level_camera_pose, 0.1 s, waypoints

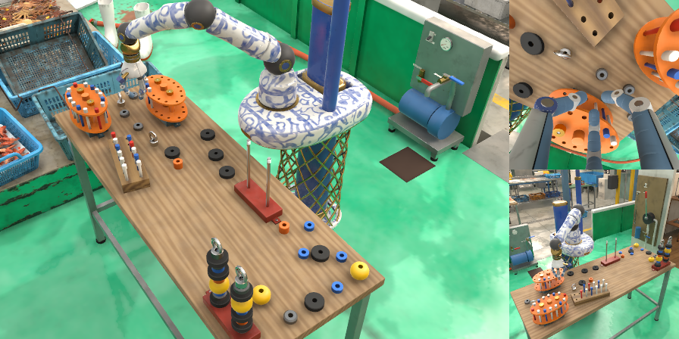R -432 1149 1709, 0 100 1, -62 -1 78, 26, tips 0 -21 146, 18 10 146, -18 11 147. Base. Camera 1326, 1 67 74, 100 -1 0
R392787677500600501438499578026t500500500i500500500m500500500 B500500500

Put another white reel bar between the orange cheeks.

R389788670500600501435499576027i501500500m500500499
